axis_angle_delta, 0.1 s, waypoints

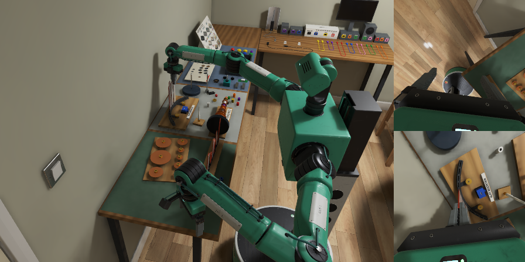R 729 -592 195, 0 0 -100, -91 42 0, 3. L 499 455 284, 0 0 -100, 55 -84 0, 110. Base. Camera 424 1045 1116, 8 -78 -62, -99 -10 1

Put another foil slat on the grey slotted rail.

right position: 0.1 0.1 -0.8; gripper: 0.0
left position: 0.0 0.1 0.0; rotation: -0.01 0.57 -0.82 0.5
base: 0.0 0.1 0.0
